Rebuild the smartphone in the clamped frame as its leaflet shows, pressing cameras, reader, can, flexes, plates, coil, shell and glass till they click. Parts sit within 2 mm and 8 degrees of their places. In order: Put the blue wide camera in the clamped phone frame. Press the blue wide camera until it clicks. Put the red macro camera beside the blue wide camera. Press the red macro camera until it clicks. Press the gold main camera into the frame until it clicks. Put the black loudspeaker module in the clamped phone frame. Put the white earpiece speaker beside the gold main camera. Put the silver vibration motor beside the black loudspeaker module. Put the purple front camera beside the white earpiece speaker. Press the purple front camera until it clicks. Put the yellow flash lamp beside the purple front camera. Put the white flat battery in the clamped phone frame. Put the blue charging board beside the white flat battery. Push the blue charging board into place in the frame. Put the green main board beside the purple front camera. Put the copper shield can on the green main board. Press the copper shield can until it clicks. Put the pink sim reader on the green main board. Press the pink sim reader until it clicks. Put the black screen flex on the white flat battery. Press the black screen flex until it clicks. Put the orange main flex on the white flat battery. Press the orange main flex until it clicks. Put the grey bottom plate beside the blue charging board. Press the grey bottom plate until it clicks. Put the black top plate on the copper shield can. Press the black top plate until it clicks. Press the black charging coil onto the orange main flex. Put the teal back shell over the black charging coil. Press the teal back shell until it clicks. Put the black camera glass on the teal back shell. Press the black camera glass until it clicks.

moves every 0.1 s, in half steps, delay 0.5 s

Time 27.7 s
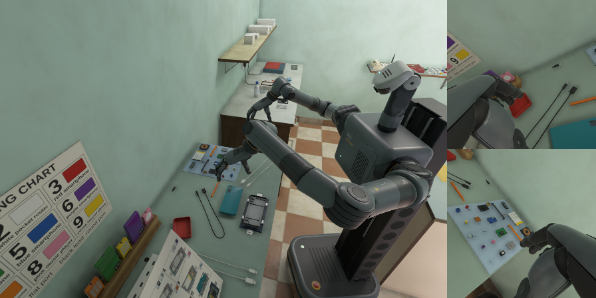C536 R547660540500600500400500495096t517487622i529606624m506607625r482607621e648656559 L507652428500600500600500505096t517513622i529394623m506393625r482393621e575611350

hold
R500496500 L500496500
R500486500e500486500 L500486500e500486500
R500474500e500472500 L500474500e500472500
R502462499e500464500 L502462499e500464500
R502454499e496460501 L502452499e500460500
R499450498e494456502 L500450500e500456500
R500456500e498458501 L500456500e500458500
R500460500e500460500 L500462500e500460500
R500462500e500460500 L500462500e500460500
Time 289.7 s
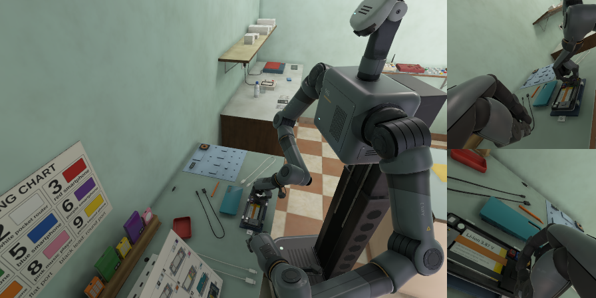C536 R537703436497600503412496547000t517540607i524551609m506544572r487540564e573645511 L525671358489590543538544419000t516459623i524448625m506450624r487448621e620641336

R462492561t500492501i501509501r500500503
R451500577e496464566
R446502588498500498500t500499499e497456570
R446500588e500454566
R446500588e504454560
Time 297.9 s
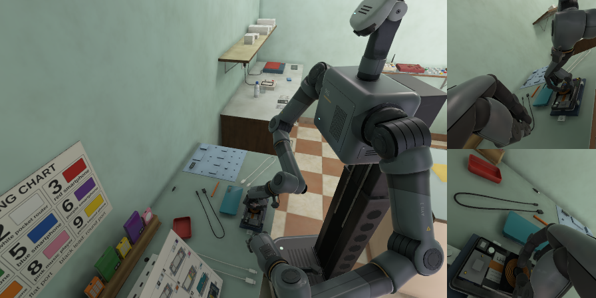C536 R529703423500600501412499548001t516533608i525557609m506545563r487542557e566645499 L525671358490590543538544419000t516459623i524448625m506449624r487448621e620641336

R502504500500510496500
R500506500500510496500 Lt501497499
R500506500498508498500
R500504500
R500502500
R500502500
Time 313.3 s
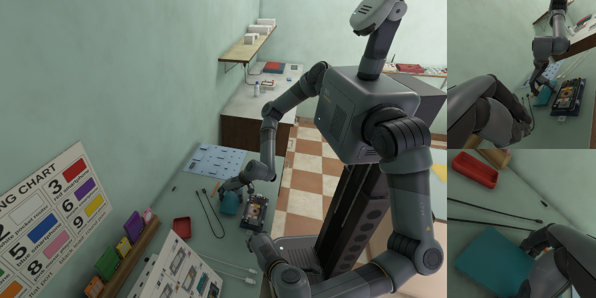C536 R504707441501600501404500527073t516501624i528590625m506591624r487541565e559634516 L525671358490590543538544419000t516459623i524448625m506449624r487448621e620641336

R521446487t502520500m500490499r500501497
R542454471500502500500e497502490
R563476458502504500500e502514476
R575492451r500501498e510526463
R579500449500502500500e515532459
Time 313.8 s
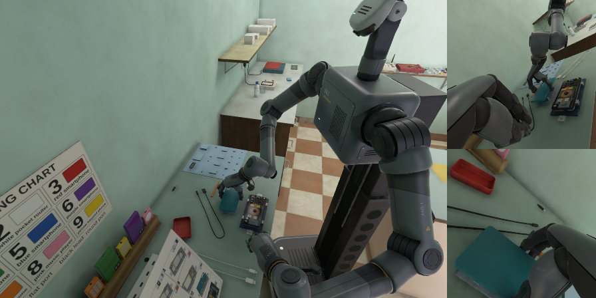C536 R504701441500600500404500527072t516501624i527590625m506590624r487541560e557633517 L525671358490590543538544419000t516459623i524448625m506449624r487448621e620641336

R575504451500502500500e515530457
R558520464500502500500e516524463
R535534478500502500500e514516475
R515534489
R504526498
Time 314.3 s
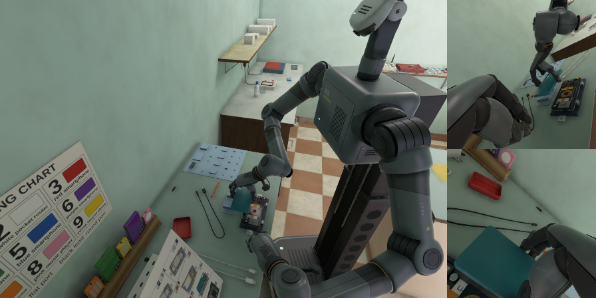C536 R519693431500600501404500529072t517501624i527590625m506590624r487542557e558635513 L525672358490590543538544419000t516459623i524448625m506449624r487448621e620641336

R502516500
hold
hold
hold
R498504500502502498500
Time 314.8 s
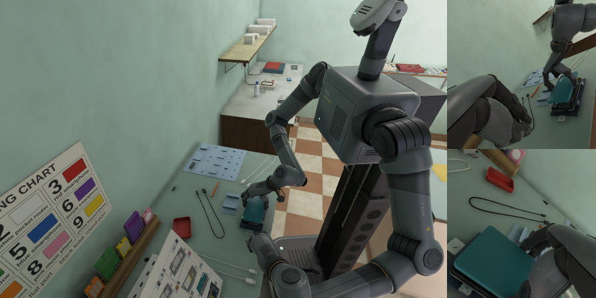C536 R530700424500600501405500530072t517501624i527590625m506590624r486542556e562641505 L525671358490590543538544419000t516459623i524448625m506449624r487448621e620641336

R496510500
R496514500502502498500
R498514500
hold
R502502500
R500502500
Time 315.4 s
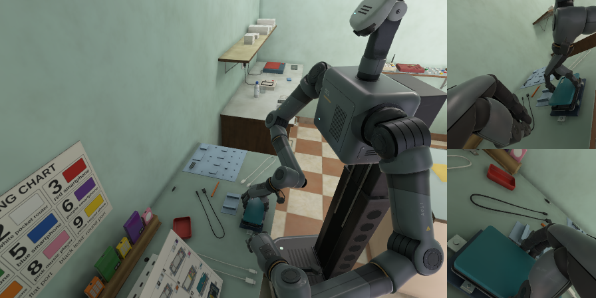C536 R530701424501600502405500531072t517501624i527590625m506590624r486542556e563642505 L525671358490590543538544419000t516459623i524448625m506449624r487448621e620641336

R500506500
R500506500
hold
hold
R500502500t501515501i500492501m500493500
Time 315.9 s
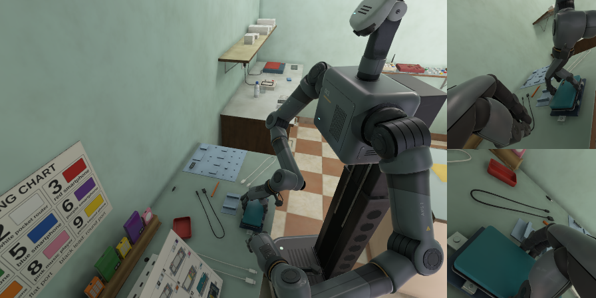C536 R530704424502600502405501532072t517501624i527590625m506590624r486542556e563642504 L525671358490590543538544419000t516459623i524448625m506449624r487448621e620641336

Rt500505500i500497500m500498500
Rt500499500i500501500m500501500
Rt500499500i500501500m500501500
Rt500499500i500502500m500502500
Rt500498500i500502500m500502500
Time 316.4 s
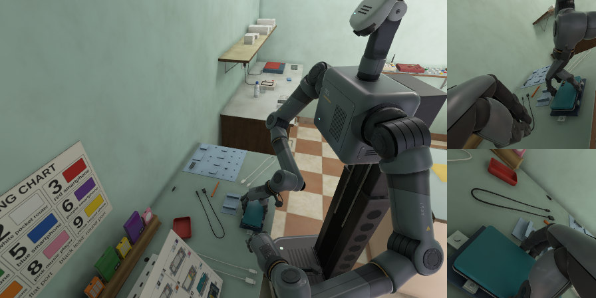C536 R530705424502600502405501532072t517501624i527590625m506590624r486542556e563642503 L525671358490590543538544419000t516459623i524448625m506449624r487448621e620641336

Rt500496500i501506500m500506500r500499502
Rt500496500r500499505 Li500502499
Rt500499500r500499505
Rr500499506
R500498500r500499505 Lt500498499
R500492500r500499504
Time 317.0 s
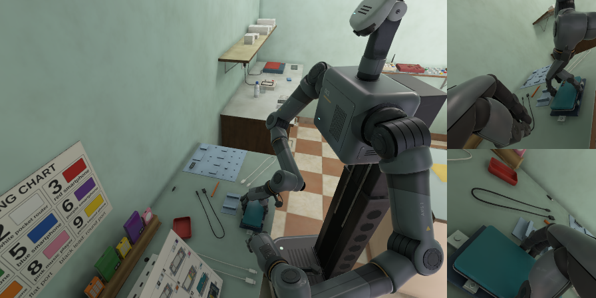C536 R530705424502600502405501532079t517497623i528593625m506593624r486542556e563642503 L525671358490590543538544419000t516459623i524448625m506449624r487448621e620641336

R500484500
R500480502r500500501
R500482502
R500490500r500500501
R500496500
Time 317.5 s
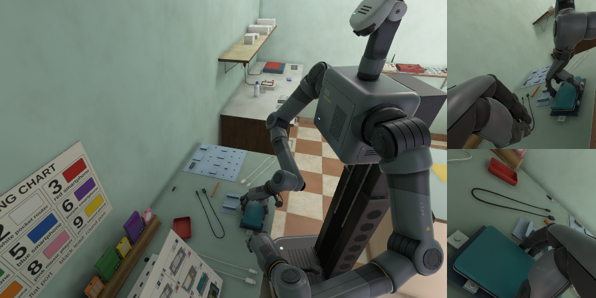C536 R530705424502600502405501532086t517495624i528598625m506598624r487540565e563642503 L525671358490590543538544419000t516459623i524448624m506449624r487448621e620641336

Lt501497500
hold
Rt500503500i500497500m500497500
R502496500498500502500t500509500i499491500m500491500
R504494500496500502500t500512500i499488500m500488500e497496508
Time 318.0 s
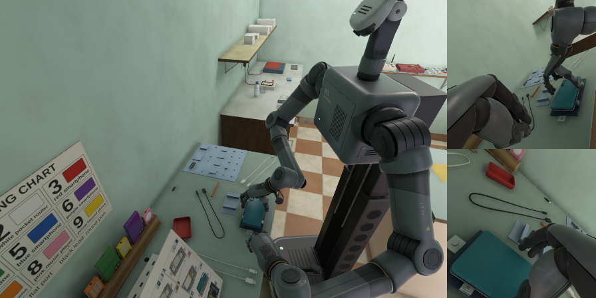C536 R530701424502600502405501532086t517495624i528598625m506598624r487540567e563642504 L525671358490590543538544419000t516459623i524448624m506449624r487448621e620641336

Rt500512500i499488500m500488500
Rt500504500i500498500m500498500
Rt501519499i499491500m500491499r500501498
Rt500503500i500497500m500497500r500501500
Rt501510499i499493499m500493499r500500499
Rt500495500i500501500m500501501r500500501
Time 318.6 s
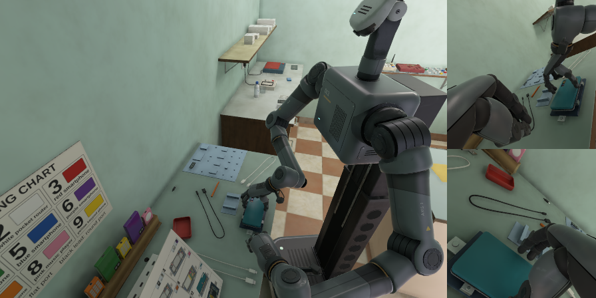C536 R530700424501600501405500532065t517505624i527587625m506587625r487540567e562641505 L525671358490590543538544419000t516459623i524448624m506449624r487448621e620641336

hold
Rr500500501
R500502500m500501500
R500506500
R502512500
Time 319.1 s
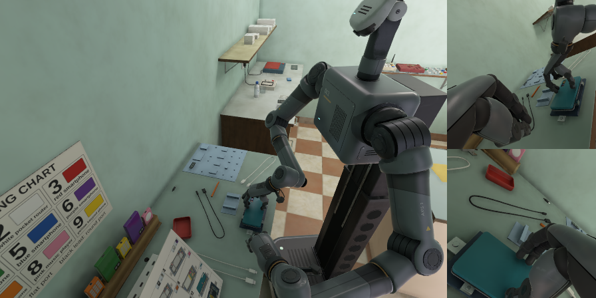C536 R530700424501600501405501532044t517518623i526578624m506579624r487541566e562641505 L525671358490590543538544419000t516459623i524448624m506449624r487448621e620641336

R502518500
R502526500
R502534502500498498500i500501500
hold
R502530502
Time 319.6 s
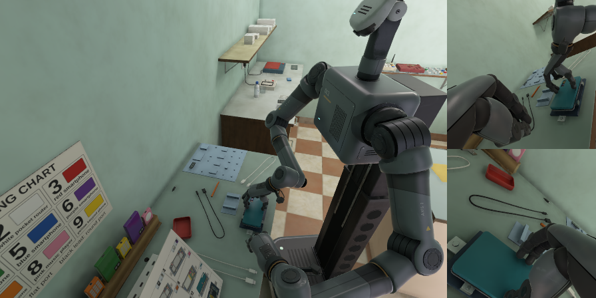C536 R530700424501600501405500532051t517513624i527580625m506581625r487541567e563641505 L525671358490590543538544419000t516459623i524448624m506449624r487448621e620641336

R502516502t500499501
R502498502
R500478502e492494505
R500462500
R502472502t500501500
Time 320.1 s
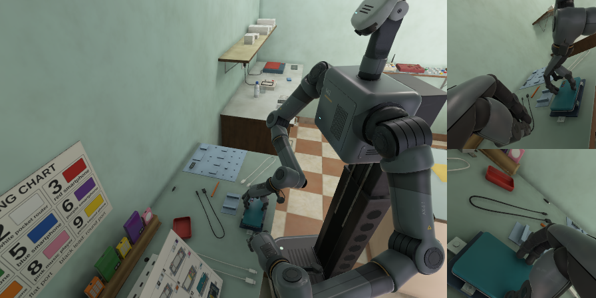C536 R530701424499600499405499532051t517513623i527581624m506581624r487541567e563642505 L526671359489590543538544419000t516459623i524448624m506449624r487448621e620641336

hold
hold
R498500498
hold
hold
